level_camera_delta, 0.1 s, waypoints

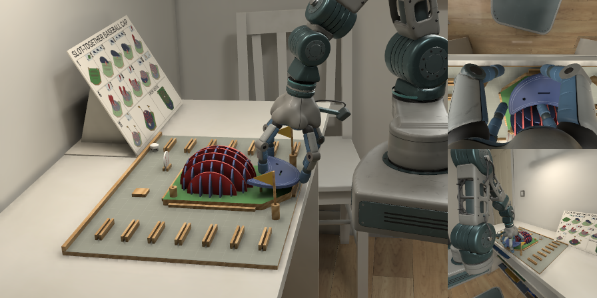R 104 613 1476, -19 98 2, -82 -15 -55, 100, tips 0 -59 158, 60 0 158, 0 60 157, -60 0 157. Base. Camera 1426, -2 36 93, 100 5 0

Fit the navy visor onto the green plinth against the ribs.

R500506500500500500486t500500500i492500499m500494500r500500500
